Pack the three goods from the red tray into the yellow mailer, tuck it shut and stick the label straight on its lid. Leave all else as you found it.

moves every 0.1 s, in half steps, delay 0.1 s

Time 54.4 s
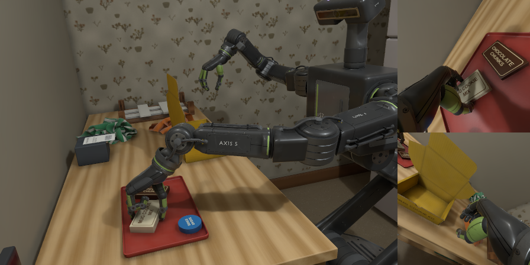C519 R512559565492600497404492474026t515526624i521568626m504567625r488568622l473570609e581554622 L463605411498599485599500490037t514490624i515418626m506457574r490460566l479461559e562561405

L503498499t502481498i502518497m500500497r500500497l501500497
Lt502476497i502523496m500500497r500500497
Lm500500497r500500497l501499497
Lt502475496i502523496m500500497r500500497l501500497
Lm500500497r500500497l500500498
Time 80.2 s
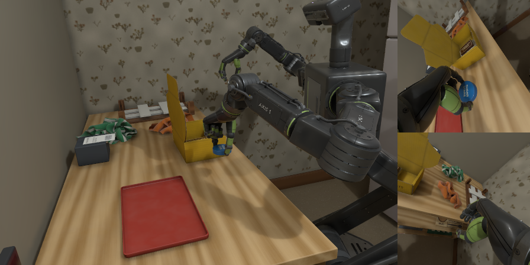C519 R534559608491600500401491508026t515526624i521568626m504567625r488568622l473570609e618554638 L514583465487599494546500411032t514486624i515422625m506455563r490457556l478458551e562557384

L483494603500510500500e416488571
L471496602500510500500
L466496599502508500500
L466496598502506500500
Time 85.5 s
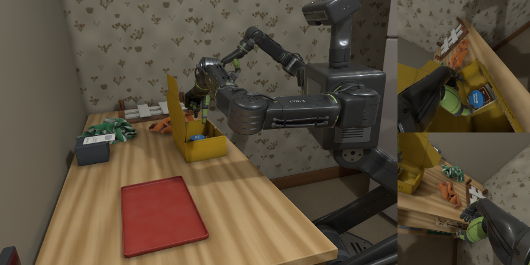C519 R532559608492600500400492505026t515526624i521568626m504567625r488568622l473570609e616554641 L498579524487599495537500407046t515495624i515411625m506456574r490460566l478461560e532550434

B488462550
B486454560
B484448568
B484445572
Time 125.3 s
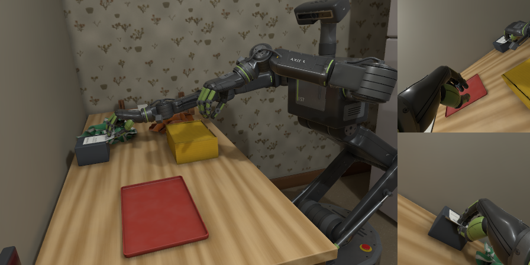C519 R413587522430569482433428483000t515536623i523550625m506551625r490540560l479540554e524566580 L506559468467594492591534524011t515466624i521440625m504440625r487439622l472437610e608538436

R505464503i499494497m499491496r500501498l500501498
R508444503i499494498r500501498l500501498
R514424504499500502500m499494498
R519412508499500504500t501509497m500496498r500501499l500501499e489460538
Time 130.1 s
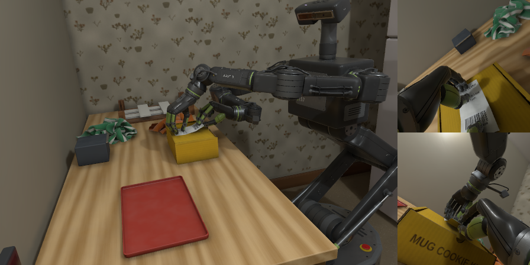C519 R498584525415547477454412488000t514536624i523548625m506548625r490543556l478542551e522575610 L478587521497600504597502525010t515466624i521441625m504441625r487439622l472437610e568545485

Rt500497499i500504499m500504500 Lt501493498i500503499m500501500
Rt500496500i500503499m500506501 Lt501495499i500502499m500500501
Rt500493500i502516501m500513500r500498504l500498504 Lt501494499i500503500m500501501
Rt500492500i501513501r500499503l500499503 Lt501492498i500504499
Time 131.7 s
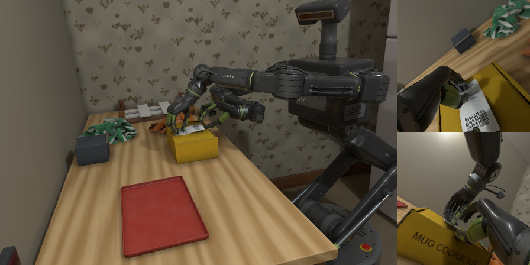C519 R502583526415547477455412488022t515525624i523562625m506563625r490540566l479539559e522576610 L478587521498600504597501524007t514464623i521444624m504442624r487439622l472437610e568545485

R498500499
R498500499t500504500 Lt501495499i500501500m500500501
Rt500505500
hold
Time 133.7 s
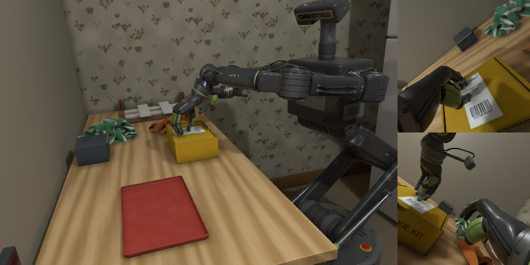C519 R493578566435571474434430472030t515524624i523570625m506570625r490540566l479539560e545561662 L485587518496600503597503525023t517471624i522432626m504433625r487436622l472434610e572543475

R457448565512492472500 L515518532499500497500t498498500i499504499m500501500
R456444560512492472500 L504516541t500487497i499508498m500504499
R459448552512492472500 L500516543t502480494i500512497m500505498
R476466529508494481500 L505516539t503481493i500510497m500504499
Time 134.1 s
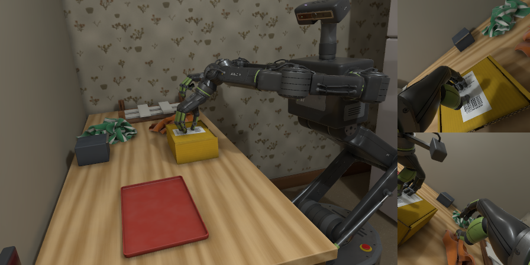C519 R485569578450583477425445464030t515524624i523570625m506570625r490540566l479539560e552556669 L486587524496600502597503525014t513466623i520437625m504436624r487436622l472434610e571543477

R494488508 L512514532500500500500t503490497i500505499
L528510519t500515505i500493503m500497503
L537510505t499516505i501491503m500495503
L532512485i501492503m500496503e512496472
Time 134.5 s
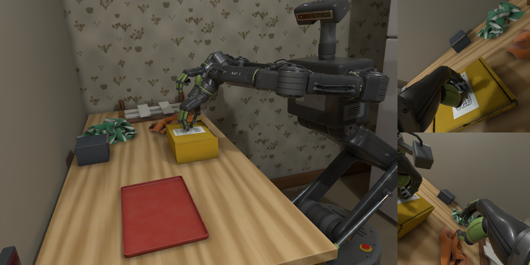C519 R483566581455587478422450461030t515524624i523570625m506570625r490540566l479539560e553555669 L490587529495600502597505525013t515465623i521436625m504437625r487436622l472434610e571542478

L522514467499500497500i500497501m500498502
L518514454
R501498496500500500500 L516512453i499501500
L511500464t499502501
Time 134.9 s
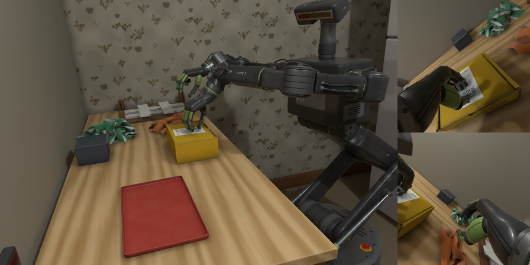C519 R483566581455587478422450462030t515524624i523570625m506570625r490540566l479539560e553555669 L493587523494600502597505524018t516469624i521434626m504437625r487436622l472434610e574542471

L507486476i500501500
L503484488i500501499
R502498501 L503488495500500500500i500502499
Lt500499500m500501499
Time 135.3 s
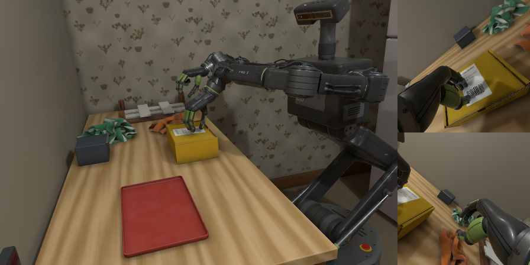C519 R483566580455587478422450461030t515524624i523570625m506570625r490540566l479539560e553555669 L494585520496600502597504525020t515471625i521436625m504435627r487436622l472434610e575541469

hold
Lm500501499
hold
hold
R504498498
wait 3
Rt500488500i500512500m500512500 L505456489t500512500i500489500m500489500r500489500l500489500
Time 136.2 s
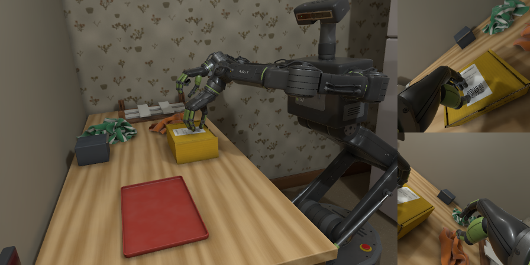C519 R483566580455587478422450462030t515524624i523570625m506570625r490540566l479539560e553555669 L494585520496600502597504525018t515470625i521436625m504437625r487436622l472434610e575541469

L508416474501500503500t500519500i500482500m500484500r501486500l499484500e515460491
R504496498 L514410447499500504500m500484500l500484500e528458473
Rt500496500 L519430424498500503500r500490499l500491499e535470458
L522446409496500502500e540482450
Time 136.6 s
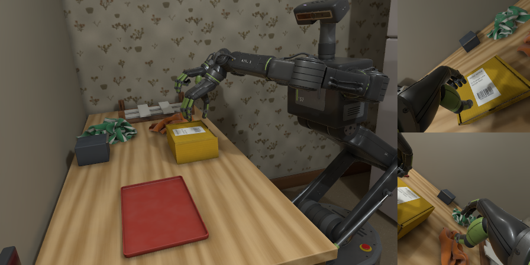C519 R483566580455587478422450462053t515513624i523581625m507581625r490540566l479539560e553555669 L496571512494600502597505525052t515487625i521420625m504420625r488423622l472417610e581533463

R501498498 L521456403495500504500e543488449
L521460403495500504500r500499500e546494449
L521462411496500502500e540494457
L516476443
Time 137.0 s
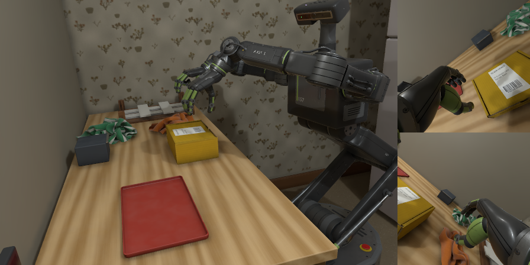C519 R483566580455587478422450461055t515512624i523582625m507581625r490540566l479539560e553555669 L500561492491600498597509525055t515489625i521419625m504418625r487417621l472416609e590531453

hold
L501498498
hold
L503498499499500502500
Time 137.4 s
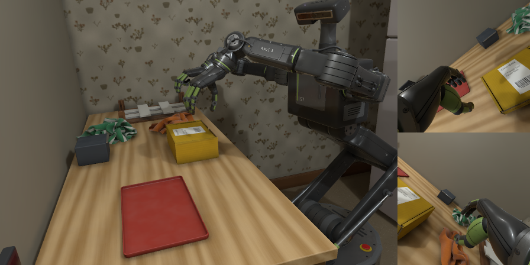C519 R483566580455587478422450462055t515512624i523582625m507581625r490540566l479539560e553555669 L500560487492600498597508525055t515489625i521419625m504418625r488418621l472416609e591531452

hold
hold
hold
hold
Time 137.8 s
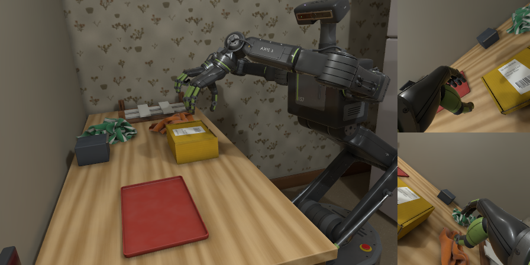C519 R483566580455587478422450462055t515512624i523582625m507581625r490540566l479539560e553555669 L501560487491600498597509525055t515489625i521419625m504418625r488418621l472416609e591531451

hold
hold
hold
hold
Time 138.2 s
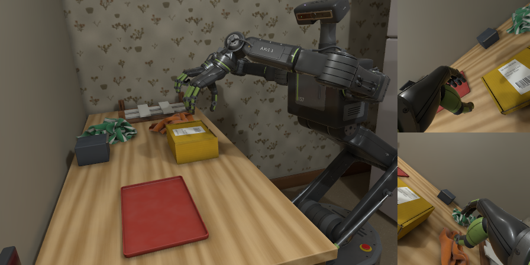C519 R483566580455587478422450462055t515512624i523582625m507581625r490540566l479539560e553555669 L501560487491600498596509525055t515489625i521419625m504418625r488418621l472416609e591531451

hold
hold
hold
hold
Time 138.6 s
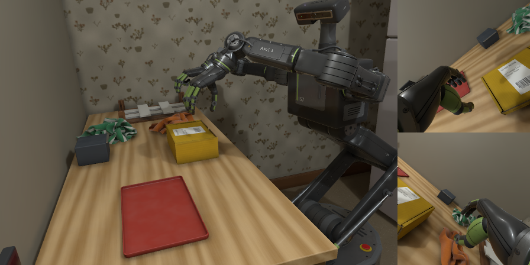C519 R483566580455587478422450462055t515512624i523582625m507581625r490540566l479539560e553555669 L501560487491600498596509525055t515489625i521419625m504418625r488418621l472416609e591531451

done
